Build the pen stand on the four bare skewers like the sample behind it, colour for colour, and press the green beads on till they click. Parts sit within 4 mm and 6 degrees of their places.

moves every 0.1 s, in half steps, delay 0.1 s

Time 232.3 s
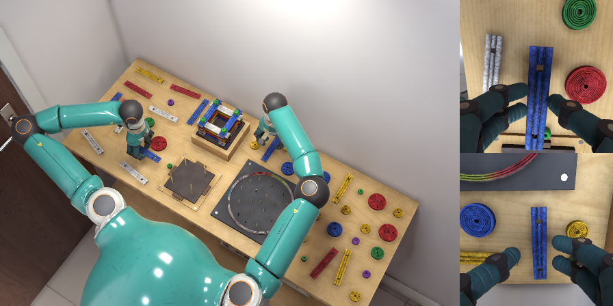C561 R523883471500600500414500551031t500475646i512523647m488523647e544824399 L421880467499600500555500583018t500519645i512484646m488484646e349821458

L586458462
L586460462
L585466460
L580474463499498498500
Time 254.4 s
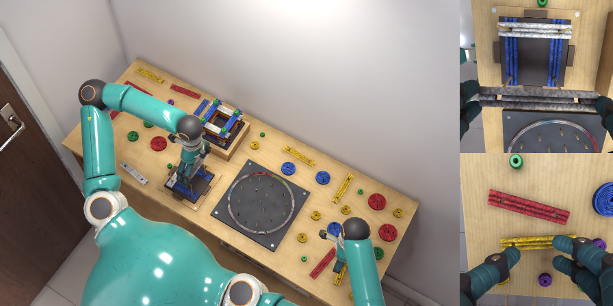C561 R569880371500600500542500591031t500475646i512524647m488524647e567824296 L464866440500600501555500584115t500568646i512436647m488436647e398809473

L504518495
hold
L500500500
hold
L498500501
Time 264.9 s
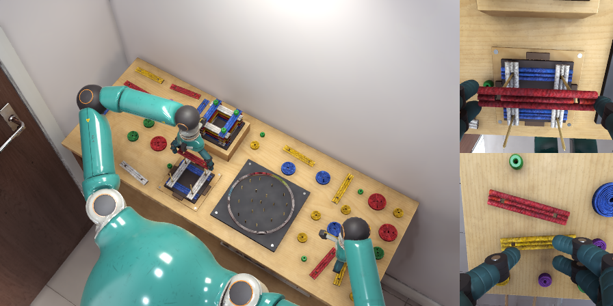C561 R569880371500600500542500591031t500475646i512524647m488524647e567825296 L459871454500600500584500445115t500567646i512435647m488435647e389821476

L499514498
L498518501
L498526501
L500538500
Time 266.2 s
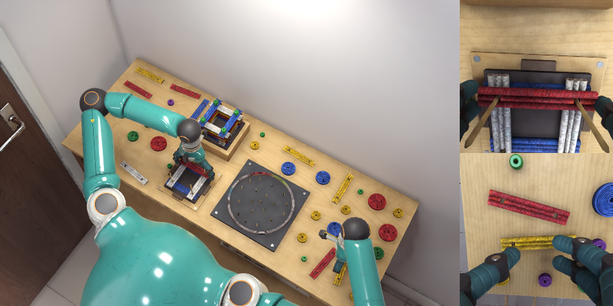C561 R569880371500600500542500591031t500475646i512524647m488524647e567824296 L459888454500600500584500445115t500567646i512435647m488436647e389827478

L500484500t500501500i500499500m500499500
L500472500t500501500i500497500m500497500
L501454502t500502500i500497500m500497500
L497438506t500504500i500496500m500496500
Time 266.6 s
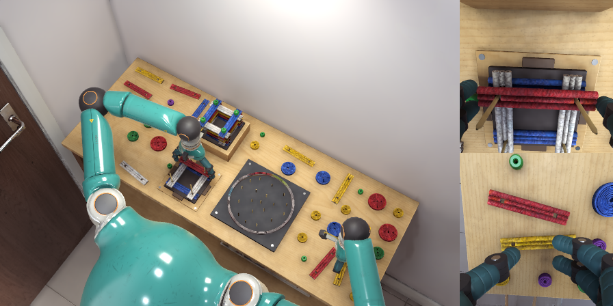C561 R569880371500600500542500591031t500475646i512524647m488524647e567824296 L459880455500600500584500445121t500570645i512432647m488432647e388825477

L487436527t500504500i500496500m500495500
L477446549500502500500i500497500
L464460572i500498500
L456474587500502500500
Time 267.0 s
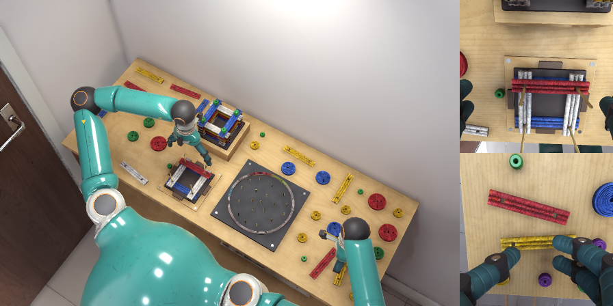C561 R569880371500600500542500591031t500475646i512524647m488524647e567824296 L453869467500600500583500444126t500574645i512428647m488427646e381822475

L453484594500504500500e446500484
L451490595
L451494595501502502500
L453500594501502502500
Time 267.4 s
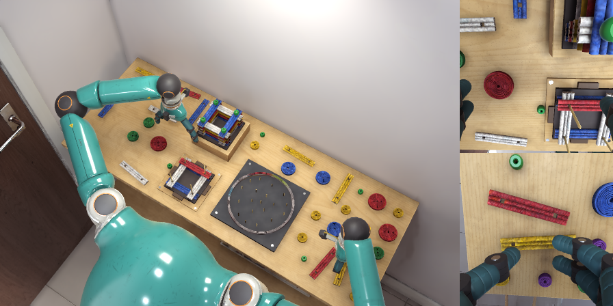C561 R569880371500600500542500591031t500475646i512524647m488524647e566825296 L442867488500600499582500443126t500574645i512427647m488427646e371823472

L451506595503504501500
L451510595
L453516594500502500500
L456524590500502500500
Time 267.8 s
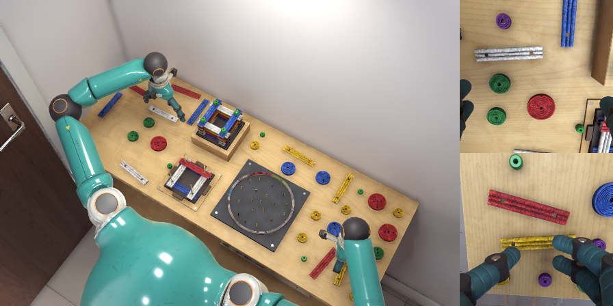C561 R569880371500600500542500591031t500475646i512524647m488524647e566825296 L431870508500600499581499441126t500574645i512427647m488427646e368825471

L461538580503504501500e501506502
L467548566e502510504
L480542538e499512503
L492532515
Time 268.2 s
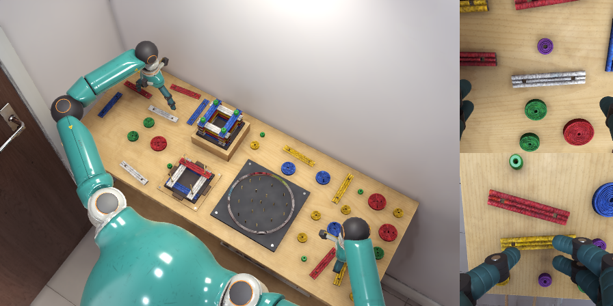C561 R569880371500600500542500591031t500475646i512524647m488524647e566824296 L425878520500600500580500440126t500574645i512427647m488427646e368828472

L497516504
L500506500500500500500
hold
hold
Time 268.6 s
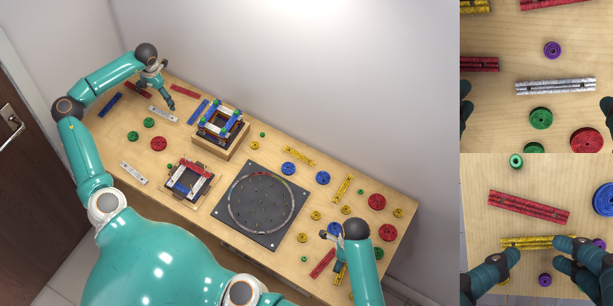C561 R569880371500600500542500591031t500475646i512524647m488524647e567824296 L425880520500600500580500440126t500574645i512427647m488427646e368828472

B500501500
B500505500
B500513500
B500521500
B500526499
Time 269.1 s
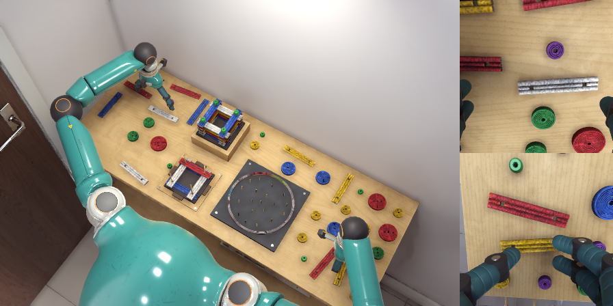C561 R566880373500600500542500591031t500475646i512524647m488524647e562824299 L422880522500600500580500440126t500574645i512427647m488427646e364828475

B500527499
B500524500
B500518500
B500510500
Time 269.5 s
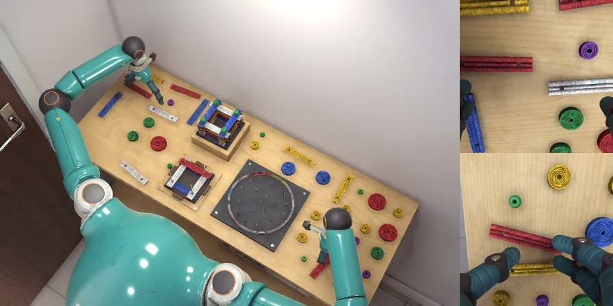C561 R555880380500600500542500591031t500475646i512524647m488524647e553824305 L412881529500600500580500440126t500574645i512427647m488427646e355828481

hold
hold
hold
hold
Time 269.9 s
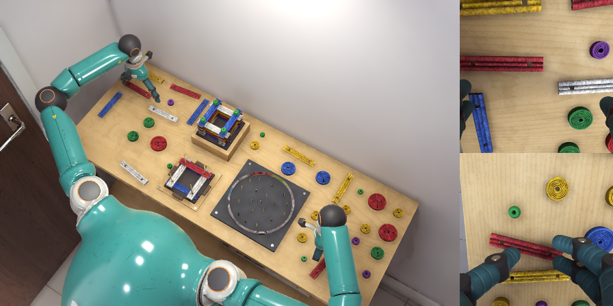C561 R555880380500600500542500591031t500475646i512524647m488524647e553824305 L412880529500600500580500440126t500574645i512427647m488427646e355828481

hold
hold
hold
L495502512
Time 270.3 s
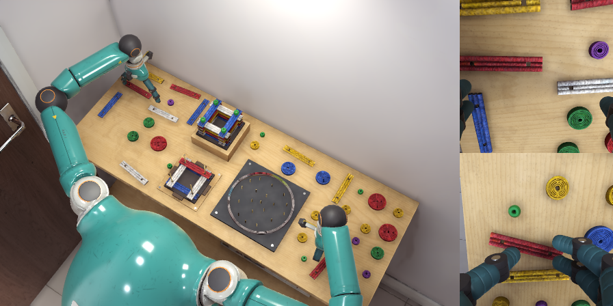C561 R555880380500600500542500591031t500475646i512524647m488524647e553824305 L411880529500600500580500439126t500574645i512427647m488427646e355828481

L487506527
L480510547
L473510560500498500500
L478510551
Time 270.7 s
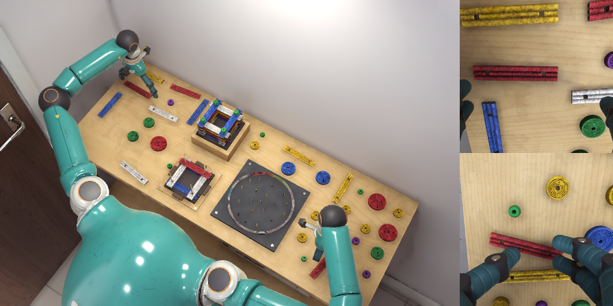C561 R555880380500600500542500591031t500475646i512524647m488524647e553824305 L407882538500600500580500440126t500574645i512427647m488427646e358830483

L485506535
L493502517
hold
hold
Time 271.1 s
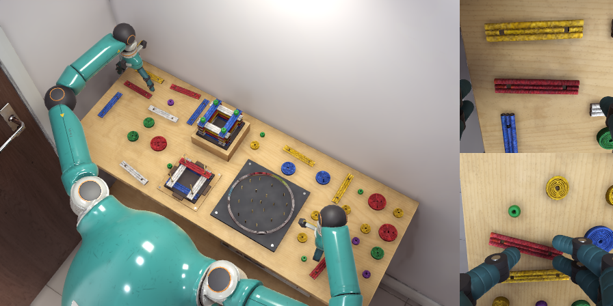C561 R555880380500600500542500591031t500475646i512524647m488524647e553824305 L405883543500600500580500440126t500574645i512427647m488427646e360831484

L498510496500498500500
L496520493
L496536493500498500500
L497546495502496499500
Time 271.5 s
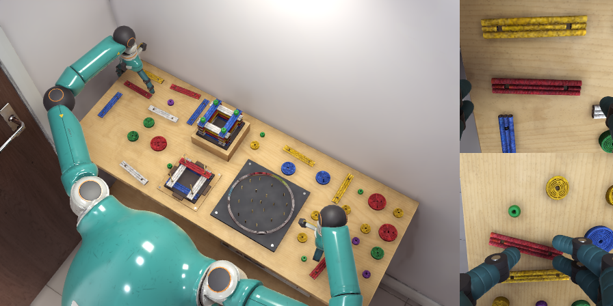C561 R555880380500600500542500591031t500475646i512524647m488524647e553824305 L405889542500600500581500442126t500574645i512427647m488427646e358832483

L497546495
L499536498500500500500
L500524500
L500516500
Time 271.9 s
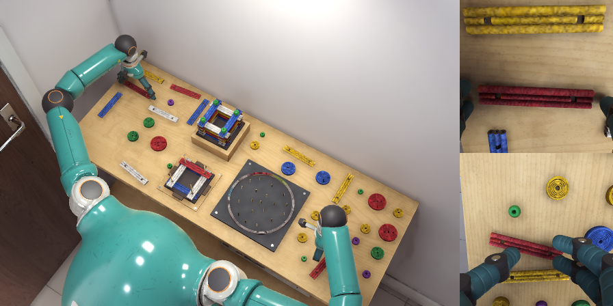C561 R555880380500600500542500591031t500475646i512524647m488524647e553824305 L404896542500600500581500442126t500574645i512427647m488427646e357835483

hold
L500504500
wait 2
R500490500500508500500 Lt500494500i500504500m500505500
R500478500500518500500 Li500505500
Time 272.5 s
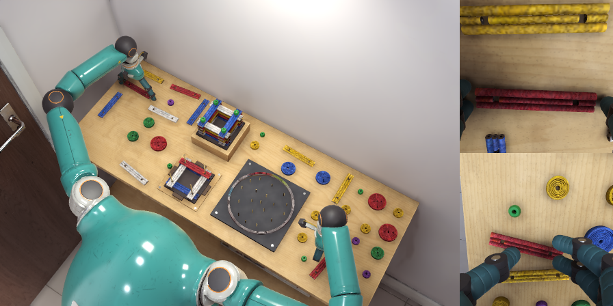C561 R555879380500600500544500590031t500475646i512524647m488524647e553824305 L404896542500600500581500442126t500574645i512428646m488428646e357835483

R504470500500534500500 Lt500494500i500505500m500506500
R509468500500548500500 Lt500494501i500506500m500506500
R519474497500558500500 Lt500494501i500506500m500506500
R529482495501564502500 Li500506500m500507500
